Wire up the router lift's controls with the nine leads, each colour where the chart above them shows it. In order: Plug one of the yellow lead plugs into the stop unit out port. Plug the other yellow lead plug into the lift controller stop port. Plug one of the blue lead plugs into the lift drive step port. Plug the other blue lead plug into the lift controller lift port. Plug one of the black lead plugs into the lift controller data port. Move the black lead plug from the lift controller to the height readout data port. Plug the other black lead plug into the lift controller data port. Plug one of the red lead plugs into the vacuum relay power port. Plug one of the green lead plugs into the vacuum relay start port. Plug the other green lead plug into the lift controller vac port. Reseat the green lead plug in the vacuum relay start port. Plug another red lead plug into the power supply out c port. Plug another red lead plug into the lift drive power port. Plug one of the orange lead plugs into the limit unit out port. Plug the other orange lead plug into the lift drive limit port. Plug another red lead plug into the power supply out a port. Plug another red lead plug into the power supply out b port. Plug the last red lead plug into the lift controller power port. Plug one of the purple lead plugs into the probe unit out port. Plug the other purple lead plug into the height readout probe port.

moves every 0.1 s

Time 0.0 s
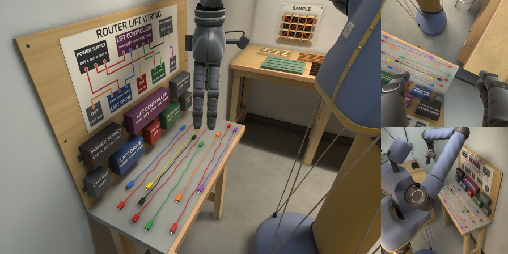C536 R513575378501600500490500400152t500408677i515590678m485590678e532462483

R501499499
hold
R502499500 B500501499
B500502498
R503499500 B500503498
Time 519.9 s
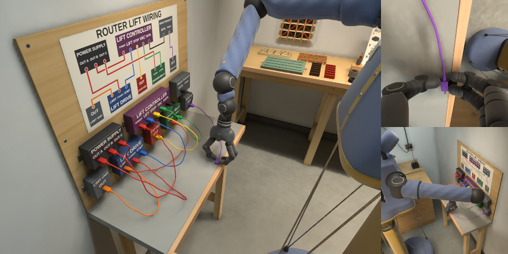C536 R534693449491598481589500454016t500480659i515520659m485518660e579547547

Rt500503500
Rt500499500m500499500
Rt500507495i500492497m500494496
Rt500516489i500484493m500486492
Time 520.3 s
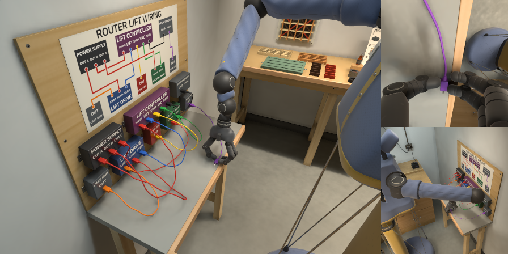C536 R534693449491598481589500454014t500482658i515521659m485516660e579547547

Rt500523484i500478489m500481489
Rt500522485i500483491m500479489
R501499498t500520487i500487493m500481490
Rt500518490i500489495m500482492
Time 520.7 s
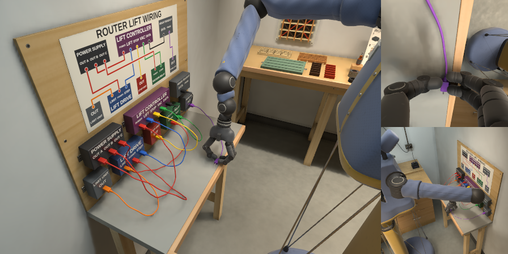C536 R534693449490598481589500454007t500485657i515512658m485516659e579547548

Rt500520487i500487493m500480490
R500499499t500518489i500488494m500481491
R500499499t500521486i500486492m500478489
Rt500523484i500484490m500476487
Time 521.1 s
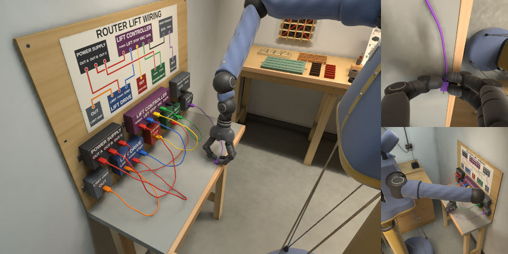C536 R533693449490598481589500454006t500485658i515512659m485516660e579547548

R501499499t500524482i500482489m500475486
R501498499
Rt500523483i500483489m500476487
Rt500521486i500486491m500478489
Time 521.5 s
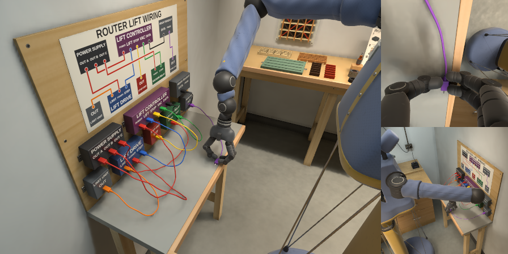C536 R534693449490598481589500454006t500485658i515512659m485516660e579547548

hold
Rt500523484i500484489m500476487
Rt500525482i500482488m500474486
hold
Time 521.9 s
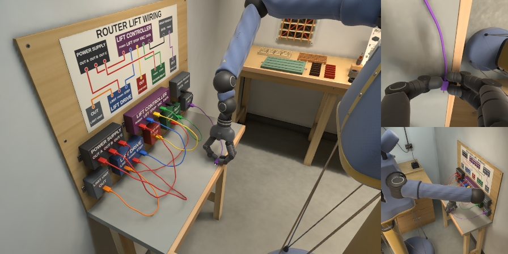C536 R534692449490598481589500454006t500485658i515512660m485516660e580547548

R500501499
Rt500525481
R500499499
R500494499
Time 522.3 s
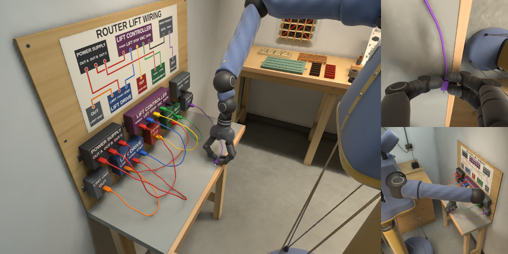C536 R534692449490598481589500454006t500485659i515512660m485516660e580547548

R500486501501502500500
R500476505500506500500t500523484i500483489m500476487
R501468511500511500500t500520486i500486491m500478489e516479512
R502464517500515500500t500519487m500479489e521475514
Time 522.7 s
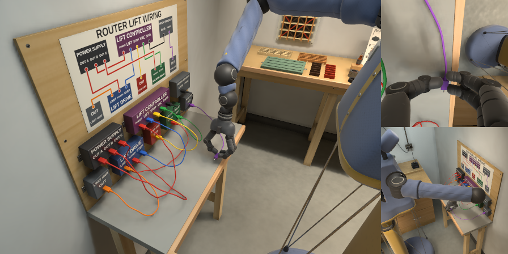C536 R533684452489598482585500447006t500486659i515512660m485516661e583541551

R502463520500517500500t500521486i500485490m500478488
R501464521500518500500
R500469522500519500500t500521485i500484489m500477486
R499472523501519500500t500524483i500482488m500475485
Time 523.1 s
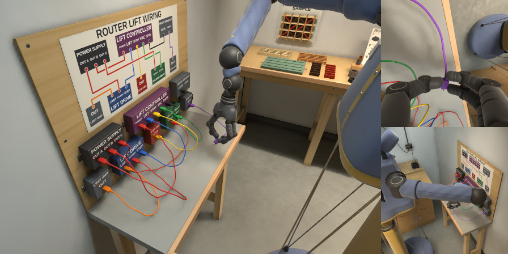C536 R534669462484598485568500427005t500486659i515512660m485516662e594532557

R499474524501518500500t500526481i500480486m500473483
R500475524500518500500e523483510
R500475525500519500500
R500476525500519500500m500472482
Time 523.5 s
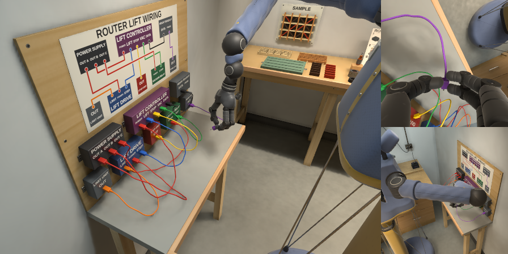C536 R533659473480598490546500411005t500487659i515512661m485517663e604525561

R499476524500519499500
R499476525500519499500
R497478527500518500500e521487506
R495480530500518500500
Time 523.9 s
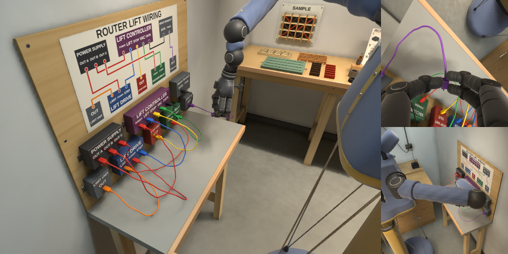C536 R533650484479598495520499402005t500486659i515512661m485517663e613519564

R493483533500518500500
R491485535499519501500t500525481i500480486m500473483
R490485536499519501500t500522484i500483488m500475485
R490485536499519501500t500519487i500485490m500478487e519494504
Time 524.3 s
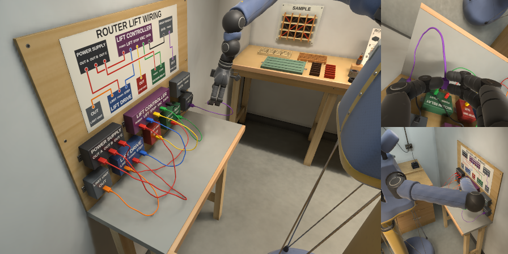C536 R529643500478597499492498400005t500486659i515512661m485516663e622517567

R489485535499518501500t500520486i500484490m500477487
R488487535499517500500t500519487i500485490m500478487
R483491533500516500500
R476498532500514501500
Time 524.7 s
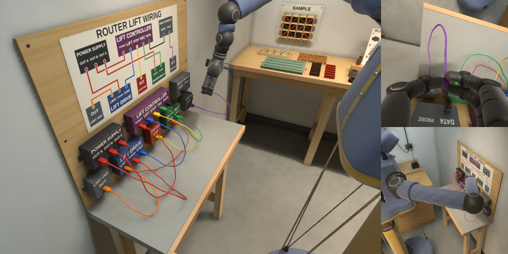C536 R523639515478597503468496406005t500486659i515512661m485516663e626515567

R472502527500511501500t500520486i500484490m500477487e489503498
R473503523500508501500e485500496
R477502516t500523484i500482488m500475485e485501496
R485501509501502501500t500525481i500480486m500473483
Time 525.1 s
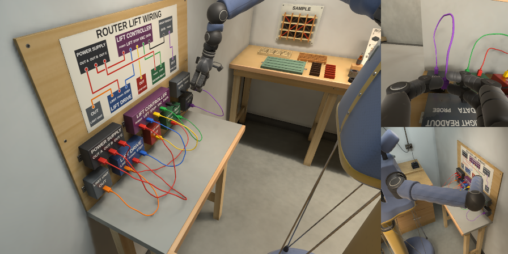C536 R512641526478597505456495410005t500486659i515512661m485516663e621515566

R492498503
R498499500t500522484i500483488m500475485
Rt500519487i500485490m500478487
hold
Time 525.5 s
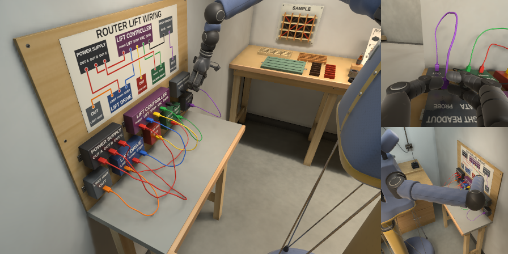C536 R510641527477597506456495411005t500486659i515512661m485516663e620515566

hold
hold
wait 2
R499497500502499504500
R498497502504497508500
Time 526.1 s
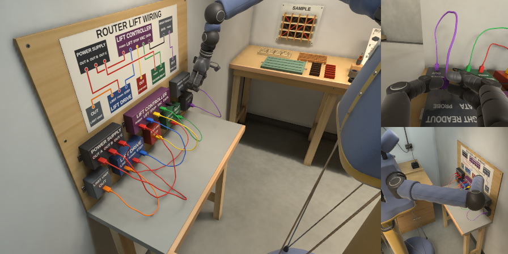C536 R509641527475597507456495410005t500486659i515512661m485516663e621515566

R497497503505497509500t500521485i500484489m500477486
R496498503504498508500
R494498502t500519487i500485490m500478487
R493498502
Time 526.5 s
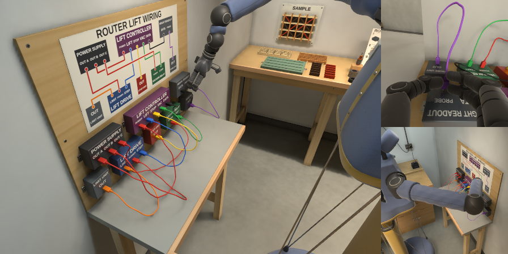C536 R507640529465593511460495409005t500486659i515512661m485516663e625518568

R493498502
R493498502t500521486i500484489m500477486
R492498503t500523484i500482488m500475485
R492499503t500525482i500480487m500473483
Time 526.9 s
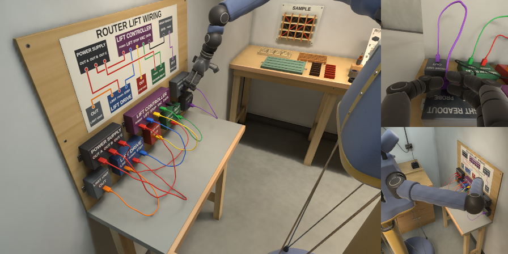C536 R505640530465593511460495409005t500487659i515512661m485517663e624518567

R491498504t500526480i500479485m500472482
R489498505
R490499504
hold
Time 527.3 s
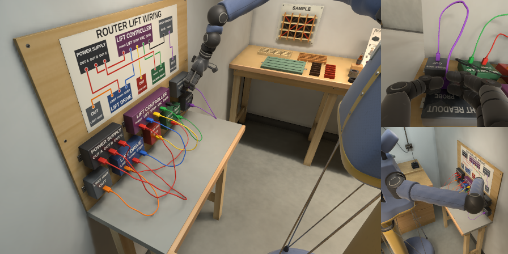C536 R504640531465593511460495408005t500487659i515512661m485517663e623518567

R493498502e497498499
R496498501
R499498499
R501498498
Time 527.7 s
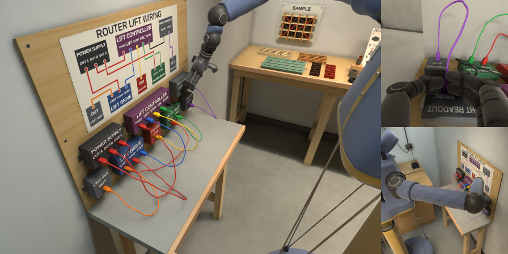C536 R504640531465593511460495409005t500487659i515512661m485517663e623517567

hold
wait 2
Rt500523483i500482487m500474484
Rt500510491i500493493m500486490
Rt500495498i500505498m500501496
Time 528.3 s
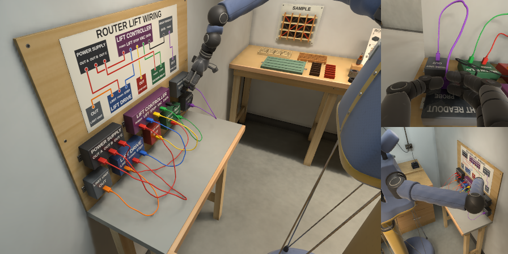C536 R504640531465593511460495409005t500486659i515512661m485517663e623517567

Rt500490500i500510499m500506497
Rt500489501i500512501m500507498
hold
Rt500497500i500503500
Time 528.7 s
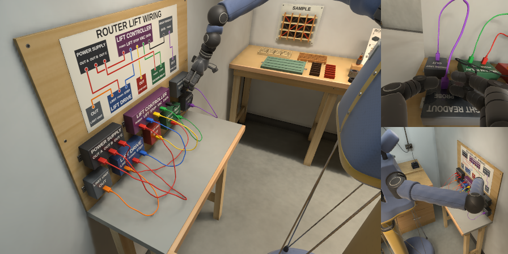C536 R504640531465593511460495409024t500476659i515523660m485522660e623517567

hold
Ri500499500m500499500
Rm500499500
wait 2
R501497499
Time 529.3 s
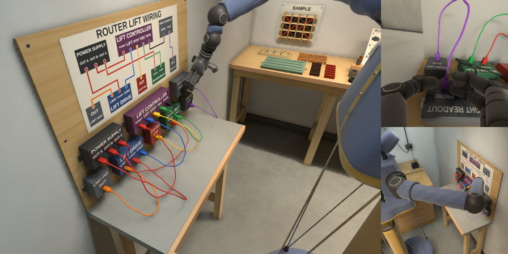C536 R504640531465593511460495409025t500475658i515523660m485522660e623517567

R502494498
R505489497
R510483495
R518478492
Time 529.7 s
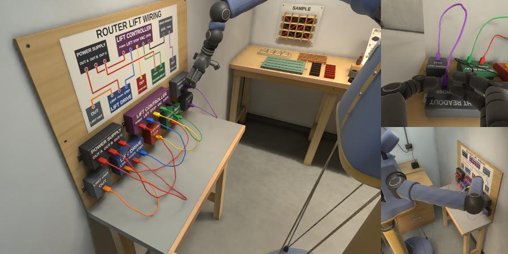C536 R507635530465593511460495409025t500475658i515523660m485522660e626516568

R526476488e521491503
R532475485500500499500
R536474483500501498500
R539474481499501495500
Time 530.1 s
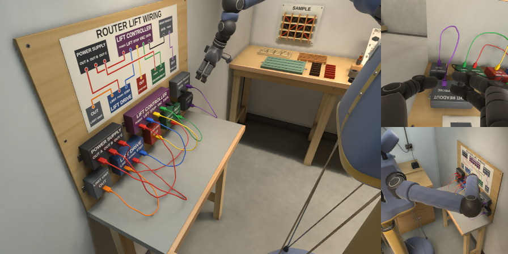C536 R521625524466593511459496409025t500475658i515523660m485522660e636512569

R540474478499502493500e514485500
R540474477499503491500e508484499
R540474476498503490500e506483498
R535477480498502491500e506486498
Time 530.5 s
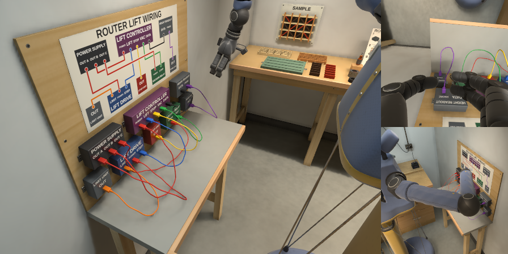C536 R537615515476597510456498410025t500475658i515523660m485522660e641506568

R526483485499501493500
R516490490
R507495495500501497500
hold
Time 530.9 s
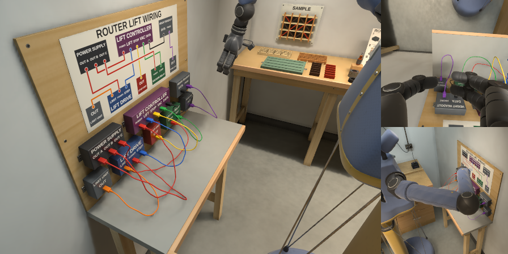C536 R543611513481598510455500411025t500475658i515523660m485522660e642502568

hold
hold
hold
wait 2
R500499497
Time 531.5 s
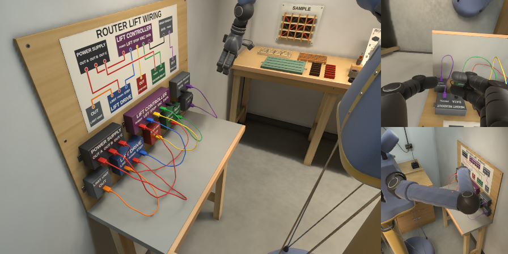C536 R543611513482598510454500411025t500475658i515523660m485522660e641502568

hold
hold
hold
hold
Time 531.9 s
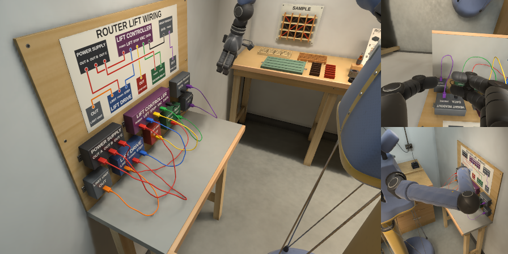C536 R543612512482598510454500411025t500475658i515523660m485522660e640502568

hold
hold
hold
hold
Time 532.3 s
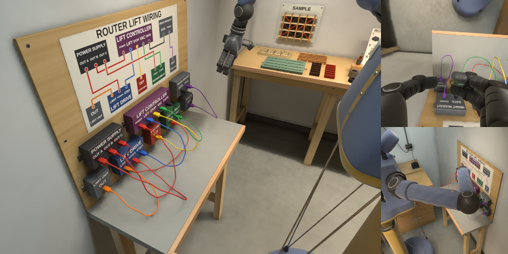C536 R543612512482598510454500411025t500475658i515523660m485522660e640502568

hold
hold
hold
hold
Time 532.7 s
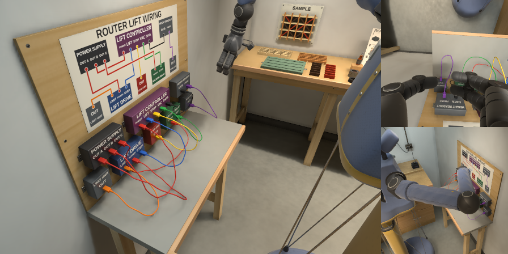C536 R543612512482598510454500411025t500475658i515523660m485522660e640502568

done
